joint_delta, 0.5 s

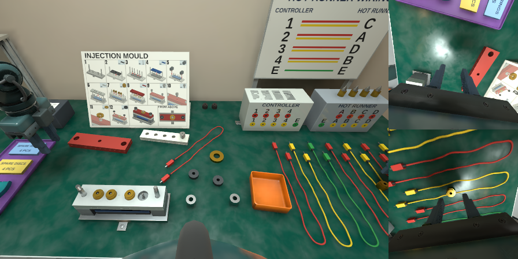R joints 96 79 -116 74 -83 71 -97, 405 -581 61, -1 0 -100, -100 0 1, 44. L joints 105 66 -114 91 -85 81 -68, 469 412 142, 0 1 -100, 100 -1 0, 38. Torso joints 374. Base. Head 0 43. Camera 112 0 527, 73 0 -68, 0 -100 0

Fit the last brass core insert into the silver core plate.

R490465445457543445477500 L501500500500500501500500 B500500500
